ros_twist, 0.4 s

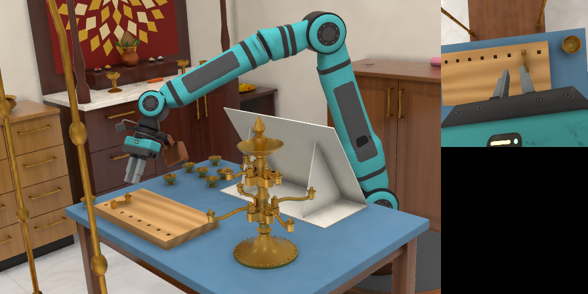R 835 -39 105, 43 28 -86, 53 -85 -1, 22. Base. Camera 1002 1486 642, -27 -92 -29, -95 30 -7

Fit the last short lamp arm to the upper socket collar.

twist: {linear: {x: 0.021, y: -0.021, z: -0.027}, angular: {x: 0.01, y: 0.00, z: -0.15}}
gripper: {position: 0.022}
cmd_vel: {linear: {x: 0.000, y: 0.000}, angular: {z: 0.000}}
